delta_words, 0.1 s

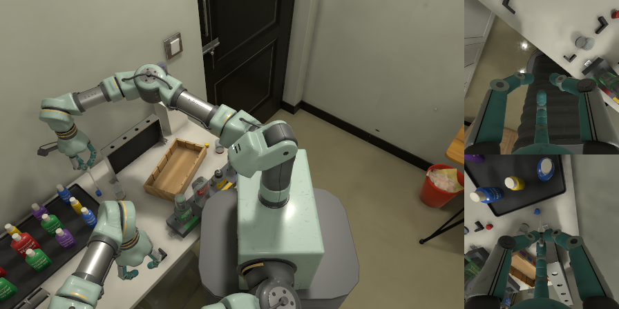R -511 895 717, 0 100 0, -2 0 100, 8, tips 0 -12 147, 10 5 146, -11 6 146. L -254 869 356, 0 100 0, -47 0 88, 31, tips 0 23 146, 20 -12 146, -20 -12 146. Base. Camera 1958, -1 77 64, 100 2 0

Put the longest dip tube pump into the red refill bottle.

R right 0 close 8t498513494i486492492m517488488 L right 0 close 1t500499500i500500500m501500500 B500500500
